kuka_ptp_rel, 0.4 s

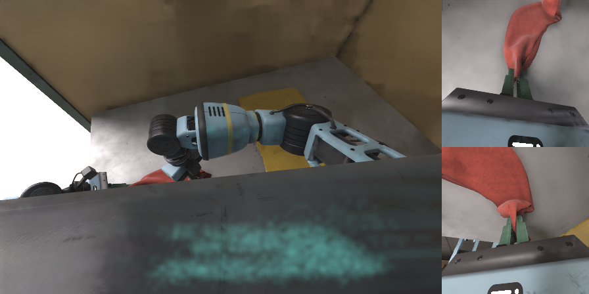R joints 80 -1 -89 91 73 -104 46, 319 49 866, -16 -21 -97, 73 -68 2, 7. L joints 27 78 -53 117 103 -27 -67, 321 274 817, 22 -67 -71, -96 -29 -2, 8. Torso joints 477. Base. Camera 129 -8 1381, 49 -5 -87, -11 -99 0

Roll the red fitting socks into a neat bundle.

R: PTP_REL {A1 3.45, A2 -12.13, A3 -7.70, A4 -26.18, A5 12.98, A6 -1.90, A7 -10.33}
R: GRIP(5.1)
L: PTP_REL {A1 -0.07, A2 -0.07, A3 -0.08, A4 -0.05, A5 -0.09, A6 0.06, A7 0.00}
L: GRIP(6.6)
